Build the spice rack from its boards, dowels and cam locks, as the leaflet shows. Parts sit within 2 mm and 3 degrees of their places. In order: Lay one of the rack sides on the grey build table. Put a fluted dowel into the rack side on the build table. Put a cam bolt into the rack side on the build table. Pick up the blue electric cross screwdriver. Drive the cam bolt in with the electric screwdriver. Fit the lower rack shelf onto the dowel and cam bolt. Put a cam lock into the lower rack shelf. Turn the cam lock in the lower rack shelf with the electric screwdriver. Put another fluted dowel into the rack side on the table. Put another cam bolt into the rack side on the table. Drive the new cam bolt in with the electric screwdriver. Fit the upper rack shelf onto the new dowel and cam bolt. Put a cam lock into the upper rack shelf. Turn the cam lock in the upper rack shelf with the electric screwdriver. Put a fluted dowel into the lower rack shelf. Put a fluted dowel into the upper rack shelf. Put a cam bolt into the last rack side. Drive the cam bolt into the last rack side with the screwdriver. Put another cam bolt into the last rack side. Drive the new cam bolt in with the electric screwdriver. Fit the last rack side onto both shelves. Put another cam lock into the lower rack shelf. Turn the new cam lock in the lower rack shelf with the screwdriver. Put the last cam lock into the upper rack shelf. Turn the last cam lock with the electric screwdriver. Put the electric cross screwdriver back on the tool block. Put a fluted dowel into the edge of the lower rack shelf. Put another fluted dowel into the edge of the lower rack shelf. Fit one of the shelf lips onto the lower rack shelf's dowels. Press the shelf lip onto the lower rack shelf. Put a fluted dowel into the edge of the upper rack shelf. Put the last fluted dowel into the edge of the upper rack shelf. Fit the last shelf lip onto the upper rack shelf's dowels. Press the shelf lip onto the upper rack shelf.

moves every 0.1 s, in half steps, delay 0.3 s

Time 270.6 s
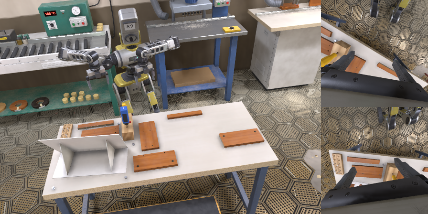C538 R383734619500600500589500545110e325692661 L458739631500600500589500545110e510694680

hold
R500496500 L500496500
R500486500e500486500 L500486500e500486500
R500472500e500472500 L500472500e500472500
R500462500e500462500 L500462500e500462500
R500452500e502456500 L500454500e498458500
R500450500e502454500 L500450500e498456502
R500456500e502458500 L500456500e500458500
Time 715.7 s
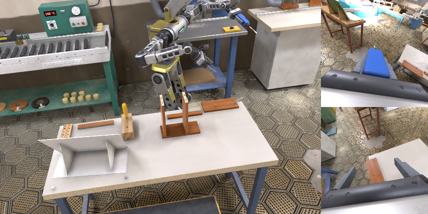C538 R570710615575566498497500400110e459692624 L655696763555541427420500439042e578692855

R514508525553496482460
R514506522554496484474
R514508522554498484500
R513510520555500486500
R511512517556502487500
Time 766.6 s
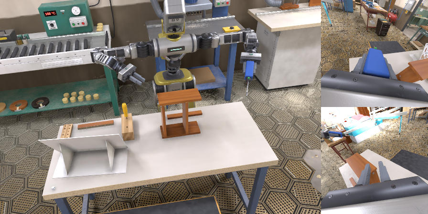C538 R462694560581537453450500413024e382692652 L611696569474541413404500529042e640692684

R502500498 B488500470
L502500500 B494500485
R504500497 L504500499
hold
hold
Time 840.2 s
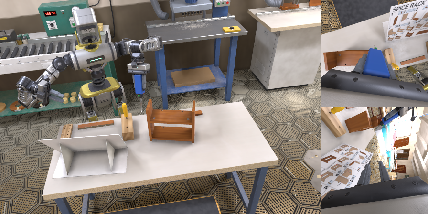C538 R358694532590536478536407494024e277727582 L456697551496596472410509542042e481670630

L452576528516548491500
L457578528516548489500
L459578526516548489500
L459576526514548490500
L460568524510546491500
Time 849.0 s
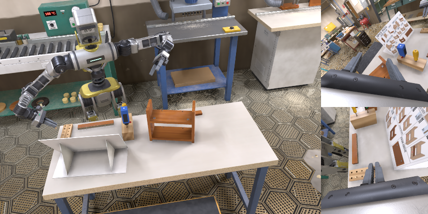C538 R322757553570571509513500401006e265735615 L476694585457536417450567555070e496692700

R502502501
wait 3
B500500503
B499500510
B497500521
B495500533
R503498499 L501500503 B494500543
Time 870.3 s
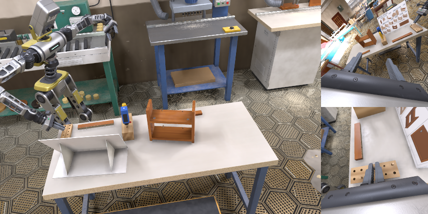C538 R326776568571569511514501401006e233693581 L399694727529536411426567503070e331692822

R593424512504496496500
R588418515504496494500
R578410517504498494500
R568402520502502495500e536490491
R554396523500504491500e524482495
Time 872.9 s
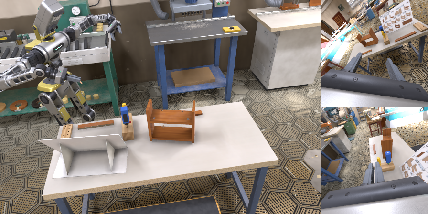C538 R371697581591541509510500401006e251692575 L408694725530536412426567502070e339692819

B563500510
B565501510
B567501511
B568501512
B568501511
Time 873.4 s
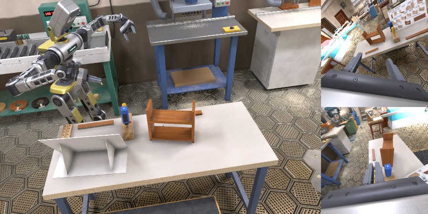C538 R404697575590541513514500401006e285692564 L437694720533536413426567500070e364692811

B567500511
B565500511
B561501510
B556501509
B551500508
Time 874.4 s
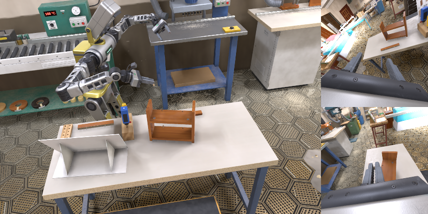C538 R479697564589541520522500402006e361692544 L500694711539536416426567494070e421692797

B506500501
hold
hold
hold
hold
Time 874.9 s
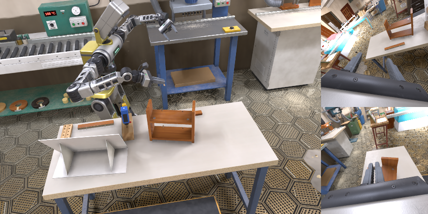C538 R491697563589541521523500403006e373692542 L511694710540536416426567493070e430692795

R518514509508504510500
R533530518518510522500
R542548520523518532500
R540558514523526539500
R534564508519532538500
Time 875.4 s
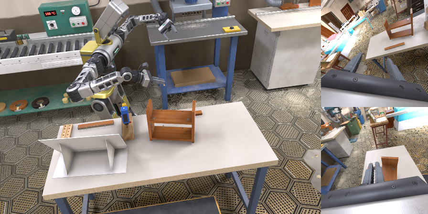C538 R492698564588543521522503402006e375692541 L510694710540536416426567493070e430692795

R529566505516536537500
R525568504514540535500
R522568503509542533500
R519566506504544532500
R519562513502546531500e576494525
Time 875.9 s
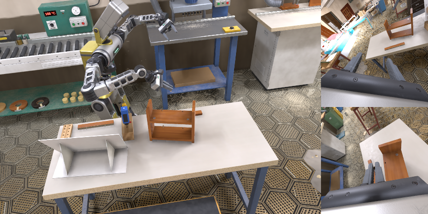C538 R503714567573567511492525404006e395692541 L510694710540536416426567493070e430692795

R521562518498548526500
R522562522496548525500
R523564526492550521500
R525564530487550517500
R523570532483550512500
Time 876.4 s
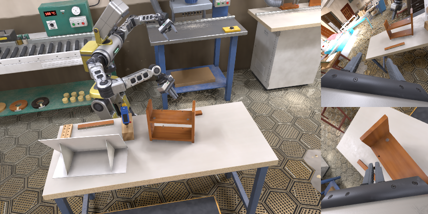C538 R508730569552585491450522416006e416692547 L510694710540536416426567493070e430692795

R523576530479548507500
R520588521473546501500
R513594508471544495500
R504596494472538492500
R499592484474530492500
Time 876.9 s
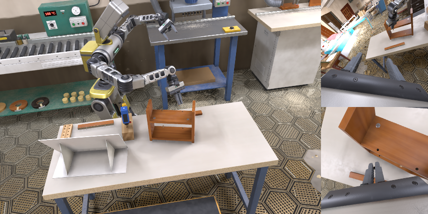C538 R515752578524588458412501452006e440697565 L510694710540536416426567493070e430692795

R496576480480522492500
R494554483487514492500
R496528489492508496500
hold
R500502500
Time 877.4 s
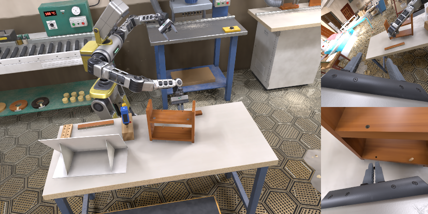C538 R516776576510573432401499484006e450712584 L510694710540536416426567493070e430692795

hold
hold
hold
hold
R502502480
R503504459
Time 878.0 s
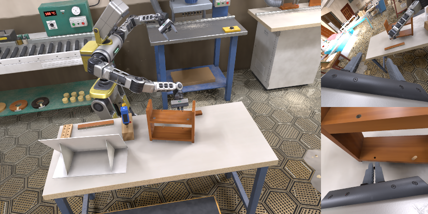C538 R516780575508570429401500488006e450714586 L510694710540536416426567493070e430692795

R504504450
R504504454
R502506468
R502510480
R501510491
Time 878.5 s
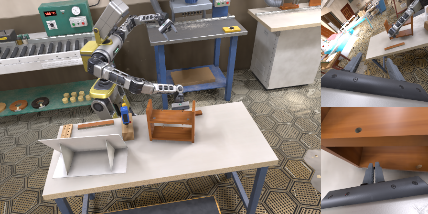C538 R517780566508570430401500488006e449714584 L510694710540536416426567493070e430692795

R502508499
R500504500
R498504501
hold
R501500497500502500500
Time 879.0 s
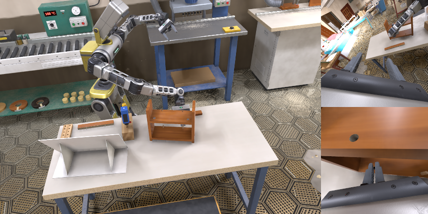C538 R517783563508570430401500488006e448716584 L510694710540536416426567493070e430692795

R504500499
R503502503
R499502504
hold
R497500499
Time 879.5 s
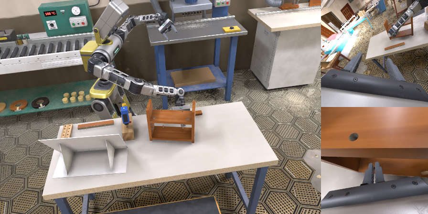C538 R517783563508570429401500489006e449716585 L510694710540536416426567493070e430692795

R497502499
R499504498
R502506499
hold
hold
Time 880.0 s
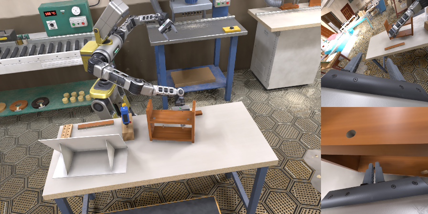C538 R517784563508570429401500489006e448716585 L510694710540536416426567493070e430692795

hold
R502510499
R502516499
R500520500
R500522500
R502524499
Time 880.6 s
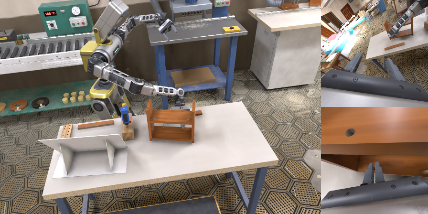C538 R517784563508570429401500489006e449717585 L510694710540536416426567493070e430692795

R502524499
hold
R500520500
R500512500
R500504500
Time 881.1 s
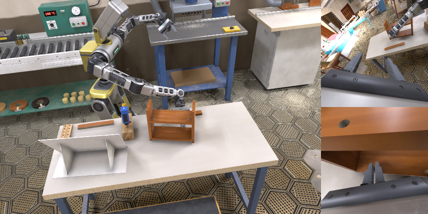C538 R517785563508570429401500489006e449718587 L510694711540536416426567493070e430692795

R501502502
hold
hold
hold
R501502502502498499514
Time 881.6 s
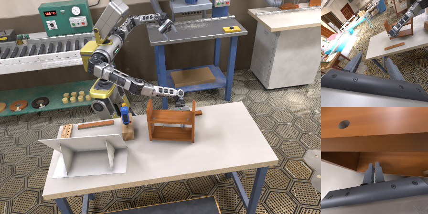C538 R517785563508570429401500489006e449717586 L510694710540536416426567493070e430692795

hold
hold
hold
R499488509
R498470526500502500500
R498456539498502501500
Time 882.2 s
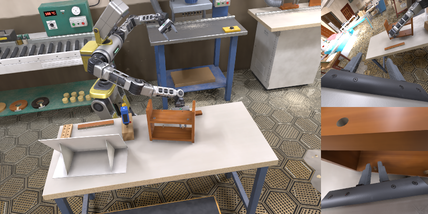C538 R517786563509571430401500488020e448717585 L510694710540536416426567493070e430692795

R496454544
R496464533
R498484513
hold
hold
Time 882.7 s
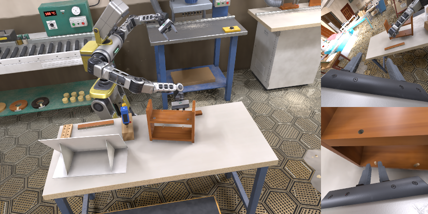C538 R516777571508570429401500489020e449713584 L510694710540536416426567493070e430692795

hold
B503500505
B512500516
B521500526
R505504503 B521501526
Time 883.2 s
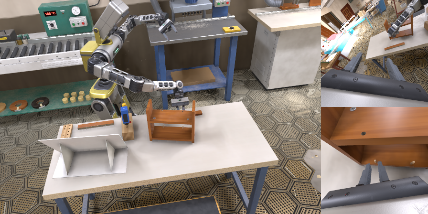C538 R516775572508570429401500489020e450712584 L510694710540536416426567493070e430692795

R502502501
hold
R493496498
hold
hold
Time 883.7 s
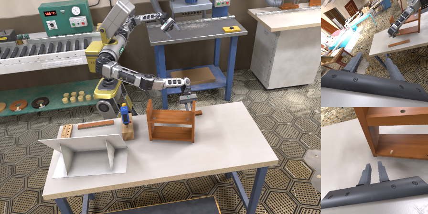C538 R531776581512570430402499482020e463712588 L516694718546536419426567488070e429692797

hold
hold
hold
hold
R501502510504478509536
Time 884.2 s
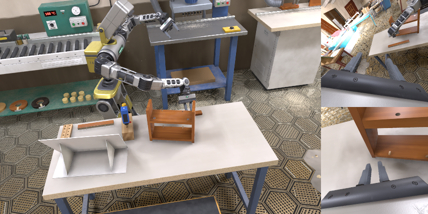C538 R529775580512570430402500482020e462712587 L515694717546536419427567488070e429692797

R499504519511456520500
R497504521514450523500
R496504524514450523500
R492504525514452523500
R490504525514452523500
R489502528515452525500
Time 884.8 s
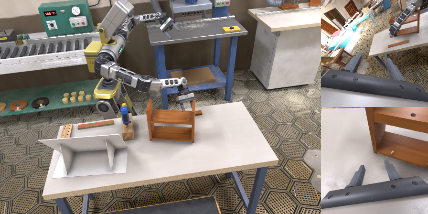C538 R529776584521577439410491457056e460710581 L515694717546536419427567488070e429692797

R487500528517452525500
R487498528517452525500
R485498529517452527500
R483496531517452527500
R481496532517454527500
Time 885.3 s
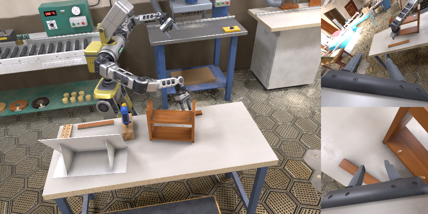C538 R526777591525589463443482420056e456707572 L515694717546536419427567488070e429692797

R479496530519454526500
R481500530519456526500
R482520527517462525500
R486540524515470519500
R491552515509482510500
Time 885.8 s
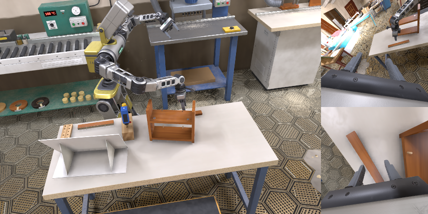C538 R521776600513598488489489401056e454705570 L515694717546536419427567488070e429692797

R499550504
R500532500
hold
hold
hold
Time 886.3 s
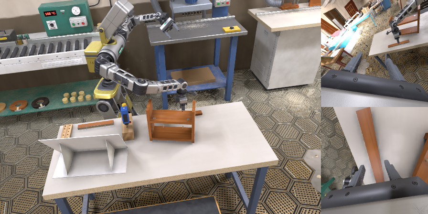C538 R519786605500600500513500401056e456711574 L515694717546536419427567488070e429692797

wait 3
R515512500
R527526501
R521532503
R511530501
R504526499
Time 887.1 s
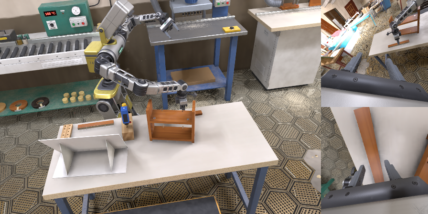C538 R520788604501600500512500401056e457712576 L515694717546536419427567488070e429692797

R499522498500502500500
R500512500
hold
hold
R500500500500500500460
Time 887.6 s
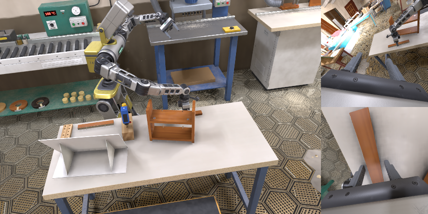C538 R523796605500600500512500401056e459717582 L515694717546536419427567488070e429692797

R500500500500500500460
R500500500500500500460
R500500500500500500490
R500498500500500500490
R500486500500500500490
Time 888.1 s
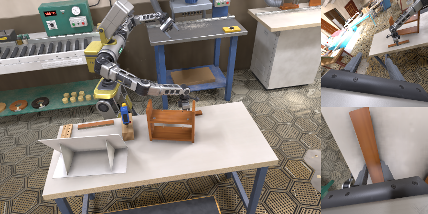C538 R523796605500600500512500401035e459717582 L515694717546536419427567488070e429692797

R500470500
R501450498
R501432496501498498500
R501410489507496488500
R500394484513494478500
R498386476513492472500
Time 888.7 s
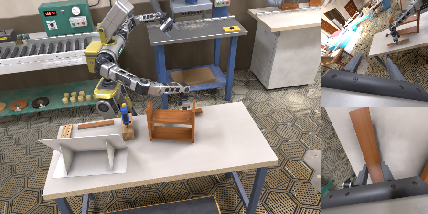C538 R523790604500600500512500401036e458714580 L515694717546536419427567488070e429692797

R494384470515492469500
R490386468514494467500e429456427
R487386464514494465500
R484386463511494464500
R483388459511496462500
